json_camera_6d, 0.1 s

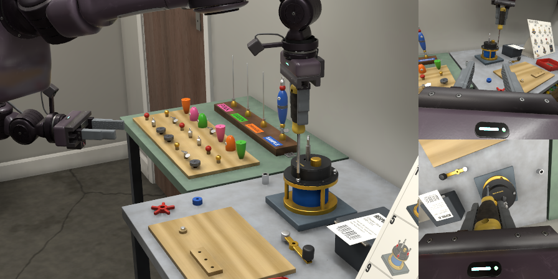R 177 -48 1375, 4 93 36, -19 -35 92, 33. L -209 -22 1540, 98 3 -20, -20 37 -91, 49. Base. Camera 693, -4 -93 -36
{"right": {"position": [0.177, -0.048, 1.375], "rotation": [-0.982, 0.102, -0.162, -0.187, -0.347, 0.919], "gripper": 0.033}, "left": {"position": [-0.209, -0.022, 1.540], "rotation": [-0.043, -0.930, -0.366, -0.202, 0.367, -0.908], "gripper": 0.049}, "base": [0.000, 0.000, 0.000]}

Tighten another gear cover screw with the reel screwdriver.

{"right": {"position": [0.179, -0.044, 1.377], "rotation": [-0.984, -0.029, 0.178, 0.176, -0.365, 0.914], "gripper": 0.000}, "left": {"position": [-0.208, -0.022, 1.540], "rotation": [-0.043, -0.930, -0.365, -0.203, 0.366, -0.908], "gripper": 0.049}, "base": [0.000, 0.000, 0.000]}
